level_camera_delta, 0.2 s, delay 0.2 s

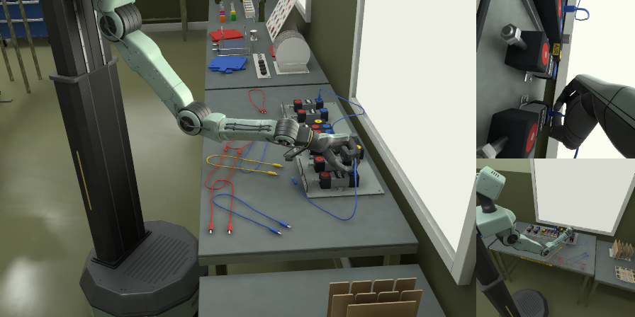R 352 841 1327, 62 55 -55, 71 -10 70, 2, tips 18 40 129, 25 67 132, 8 54 76, -13 52 67. Base. Camera 906, -2 51 86, 100 4 0

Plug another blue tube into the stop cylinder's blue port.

R501499500500500500512t503492501i499509499m500498509r500497508 B500500500
